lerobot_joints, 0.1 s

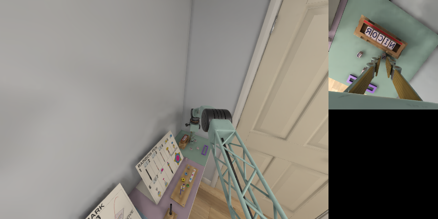R joints -28 74 45 0 60 -85, 976 503 34, 0 0 -100, 92 39 0, 22. Torso joints 163. Base. Camera 57 260 863, 75 49 -45, 54 -84 0
{"j1.pos": -28.0, "j2.pos": 74.4, "j3.pos": 45.0, "j4.pos": 0.0, "j5.pos": 60.4, "j6.pos": -84.7, "grip.pos": 13, "t1.pos": 163.4, "forward.pos": 0.0, "left.pos": 0.0, "turn_left.pos": 0.0}

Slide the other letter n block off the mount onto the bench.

{"j1.pos": -28.0, "j2.pos": 74.4, "j3.pos": 44.9, "j4.pos": 0.0, "j5.pos": 60.5, "j6.pos": -84.7, "grip.pos": 0, "t1.pos": 163.4, "forward.pos": 0.0, "left.pos": 0.0, "turn_left.pos": 0.0}
